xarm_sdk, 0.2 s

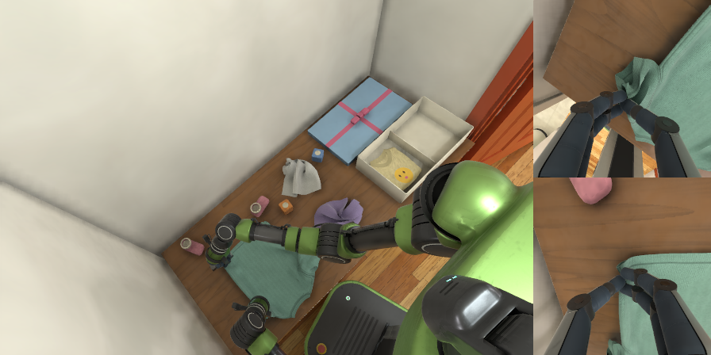R 610 70 48, 4 16 -99, -19 -97 -16, 0, tips 0 -4 145, 12 6 147, -12 2 146. L 381 147 58, 1 16 -99, 28 -95 -15, 0, tips 0 6 145, 12 -3 146, -12 -5 148. Base. Camera 185 80 1257, 35 -29 -89, -83 -54 -15
right.set_servo_cartesian([609.6, 69.7, 48.5, -170.7, -0.8, -11.1])
right.set_gripper_position(0)
right.move_thumb(0.0, -4.3, 145.5)
right.move_index(11.5, 6.3, 146.8)
right.move_middle(-11.5, 2.2, 145.9)
left.set_servo_cartesian([380.5, 147.1, 57.6, -171.6, -3.2, 16.2])
left.set_gripper_position(0)
left.move_thumb(0.0, 6.0, 145.1)
left.move_index(11.5, -2.6, 146.3)
left.move_middle(-11.5, -5.1, 147.6)
base.move(0.0, 0.0, 0.0)

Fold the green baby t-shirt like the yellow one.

right.set_servo_cartesian([604.3, 47.6, 60.0, -162.0, -1.1, -12.2])
right.move_thumb(0.0, 19.6, 130.7)
right.move_index(11.5, -13.4, 137.0)
right.move_middle(-11.5, -13.7, 137.5)
left.set_servo_cartesian([374.2, 123.1, 71.1, -166.0, -5.7, 13.2])
left.set_gripper_position(3)
left.move_thumb(0.0, -17.8, 130.9)
left.move_index(11.5, 14.9, 136.4)
left.move_middle(-11.5, 15.6, 136.2)
base.move(0.0, 0.2, 0.0)
